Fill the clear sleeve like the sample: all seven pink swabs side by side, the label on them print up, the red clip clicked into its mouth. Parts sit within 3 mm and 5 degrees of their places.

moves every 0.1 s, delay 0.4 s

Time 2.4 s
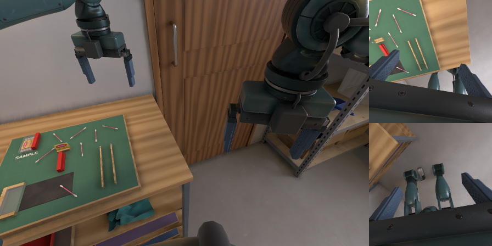C541 R533566301499600500599501487110e606521282 L447563362500600500599500487110e402519304 E508541

E501500
E515501
E543502
E578503
E610504
E630504
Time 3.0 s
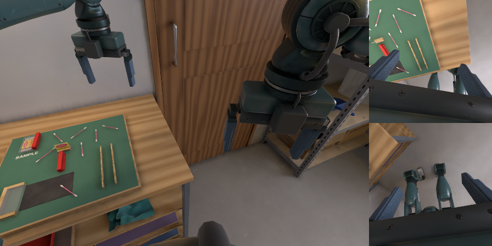C541 R534566301499600500599501487110e607521282 L448563362500600500599500487110e403519304 E508541

E634505
E622504
E594504
E558502
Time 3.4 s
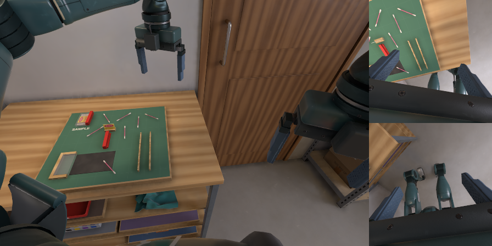C542 R548563291499600500593501462110e613518254 L480560371500600500593500463110e421516326 E530542

hold
hold
hold
hold
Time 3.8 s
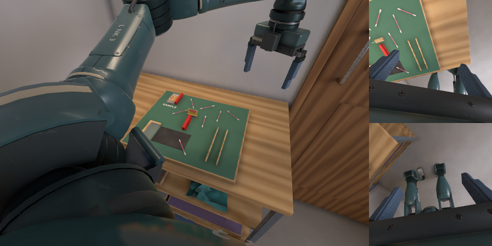C544 R574564259499600500562501421110e612519194 L555561362500600500562500421110e481518352 E556543

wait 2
L500504502500497500460
L500509506500492500460
L499518512500485500460
L499526516500478500460
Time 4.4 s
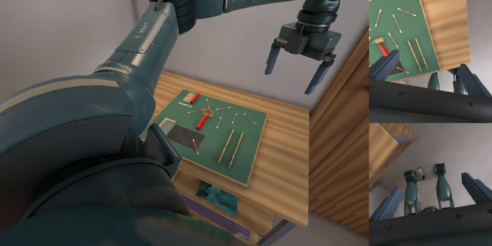C544 R576564252499600500554501416110e608519183 L567561356500600500554500416110e493517354 E558543

L499535521500472500460
L499539524500468500460
L499541525500467500460e500515503
L499541525500466500460e503514502
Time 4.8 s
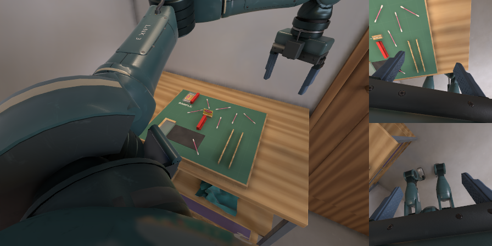C544 R576564252499600500554501416110e608519183 L567566360500600500566500425087e493519354 E558543

L499541525500466500462e504514501
L499541525500466500500
L499541525500466500500
L499540524500467500500
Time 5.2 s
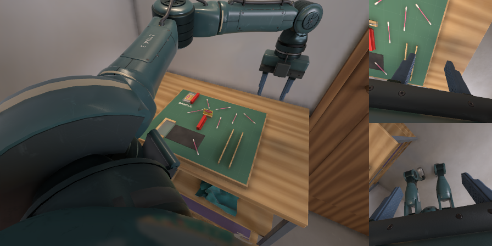C544 R576564252499600500554500416110e608519183 L567583369499600500592500461051e493525356 E558543

L499536522501470500500
L499531519501475499500
L499522514501482499500
L500513508500489500500
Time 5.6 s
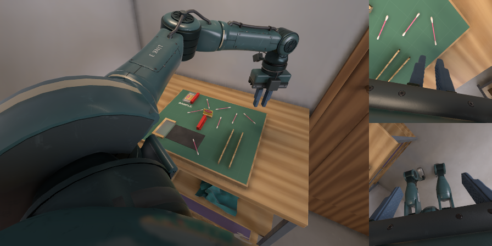C544 R576564252499600500554500416110e608519183 L566602381499600499599501515017e497535356 E558543

L501505503500495500500
L500502501500498500500
hold
hold
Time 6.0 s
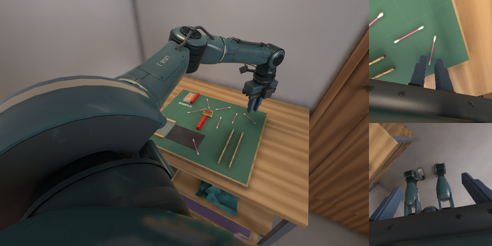C544 R576564252499600500554500416110e608519183 L566611387500600500591500542017e500540355 E558543

L500504500
L500509500
L500517500
L500521500500501500500e505508498
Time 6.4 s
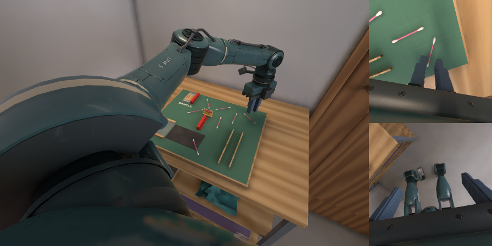C544 R576564252499600500554500416110e608519183 L566612387500600500590500544017e500540355 E558543

L501520500e506506497
L501513500e504506498
L500507500e501503499
Le500502500
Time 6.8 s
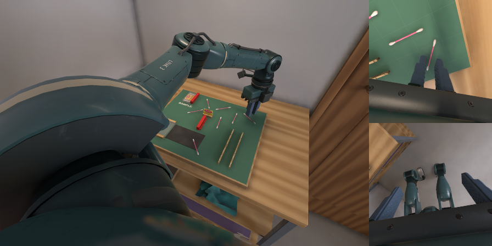C544 R576564252499600500554500416110e608519183 L566618387500600500590501543017e502543354 E558543

hold
hold
L499500500501500500483
hold
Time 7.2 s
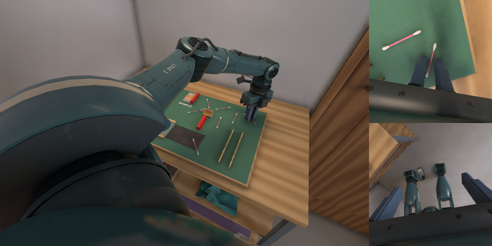C544 R576564252499600500554501416110e608519183 L566621387500600500590500543017e503545354 E558543

L500500500
hold
L501499500
L500495500
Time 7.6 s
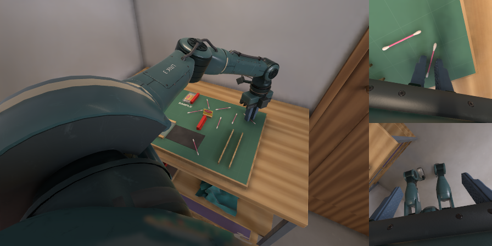C544 R576564252499600500554500416110e608519183 L566622387500600500590500543012e502545354 E558543

L499488500
L494477499500502500500
L487471497500505500500
L471477492500510500500
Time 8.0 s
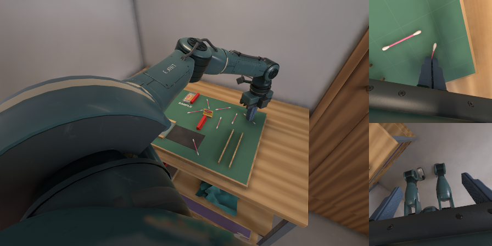C544 R576564252499600500554500416110e608519183 L566622387500600500590500543001e502545354 E558543

L456489487500516500500e447485512
L447497486500519500500
L446499485499519500500
L446500485499519501500
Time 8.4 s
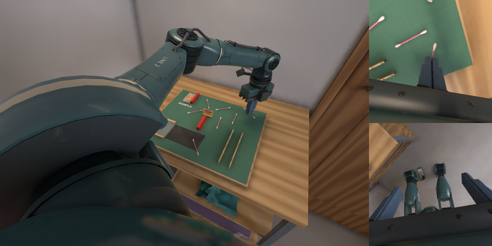C544 R576564252499600500554501416110e608519183 L562612386500600501592500538001e497540356 E558543

L446500485500520501500
L445500485500520501500
L446500485500519500500
L446500485499519500500
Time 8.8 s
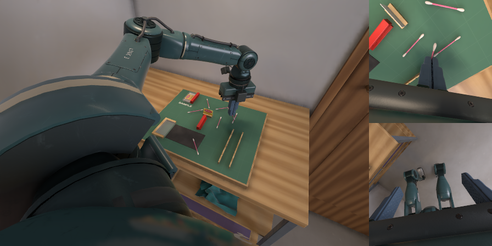C544 R576564252499600500554501416110e608519183 L541610380500600500599500513001e474536360 E558543

L446500485499519501500
L446501485500519501500
L448503486500519501500
L459511489500515501500
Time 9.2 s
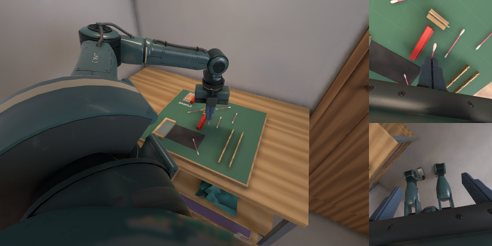C544 R576564252499600500554501416110e608519183 L516610373500600500598500482001e444539355 E558543

L472520492500510501500e477507482
L485522496499505500500
L495516499500502500500
L499509500
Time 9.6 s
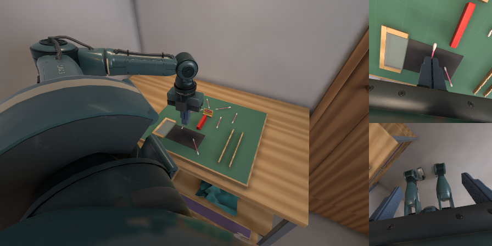C544 R576564252499600500554501416110e608519183 L495612367500600500590500457001e425543344 E558543

hold
hold
hold
L501502500
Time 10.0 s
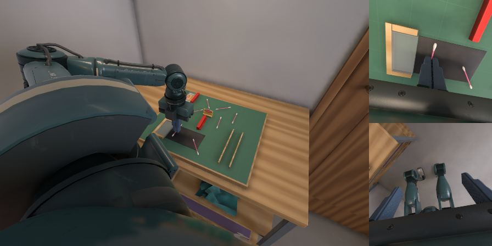C544 R576564252499600500554500416110e608519183 L491619366500600500588500453001e423545342 E558543

L501504499499500500500
L500505499
L500505499
hold
hold
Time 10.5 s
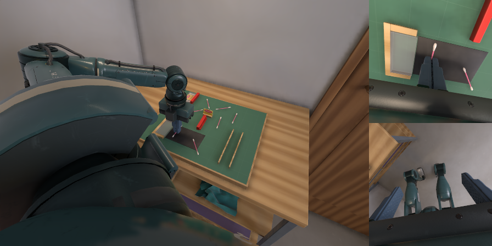C544 R576564252499600500554500416110e608519183 L492620366500600500588500453001e423545342 E558543

hold
L500500500500500500516
hold
hold
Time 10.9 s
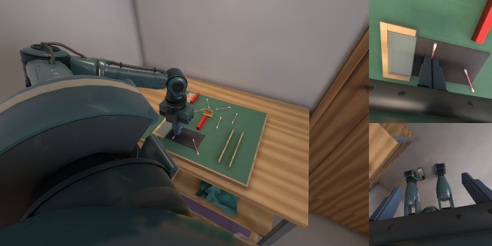C544 R576564252499600500554500416110e608519183 L492621366500600500588500453001e424544343 E558543

hold
hold
hold
L500497500
L500492500
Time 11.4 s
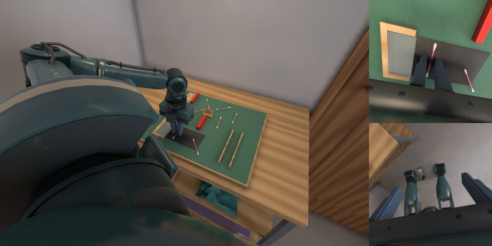C544 R576564252499600500554500416110e608519183 L491621366500600500588500453017e424544343 E558543

L502484503500502500500
L505475509500506500500
L511475520500514500500
L520486534500524500500
L526496545499531500500
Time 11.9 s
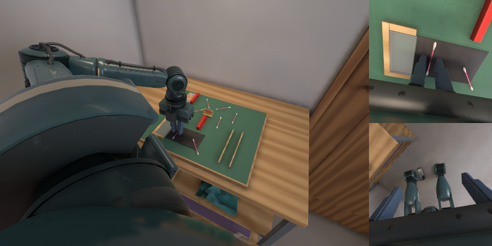C544 R576564252499600500554500416110e608519183 L492618366500600500588500452017e423544342 E558543

L528501549500534500500
L526501545500533500500
L523501540501529500500
L518501531501523500500e531493512
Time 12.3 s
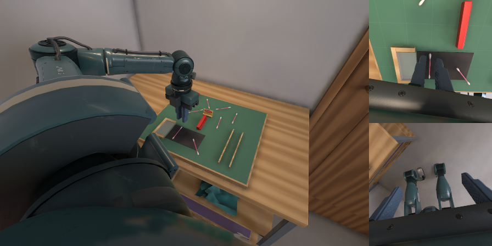C544 R576564252499600500554500416110e608519183 L499611379500600499570499428017e432542349 E558543

L512501521501515500500e522494507
L506501512500508500500
L502501505500503500500
hold
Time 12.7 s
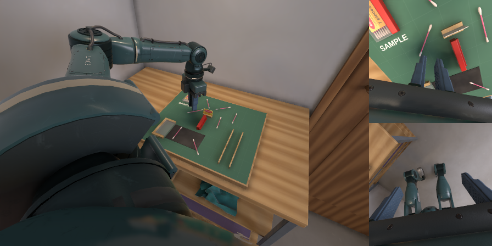C544 R576564252499600500554500416110e608519183 L508612395499600499535499406017e448539356 E558543

hold
hold
L500504500
L499510500
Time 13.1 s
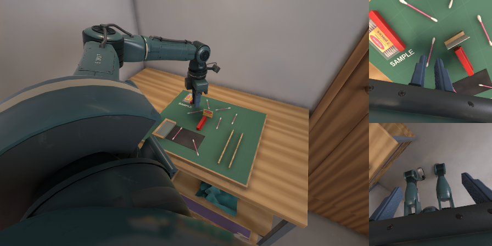C544 R576565252499600500554500416110e608519183 L510613399499600499528499404017e451539357 E558543

L499518500
L499522500
L500520500
L500513500
L500506500
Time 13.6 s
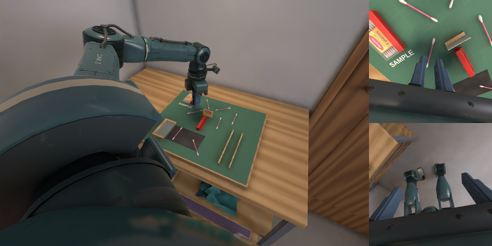C544 R576565252499600500554501416110e608519183 L510614399499600499528499404017e452540357 E558543

L500502500
hold
hold
L500500500501501500483
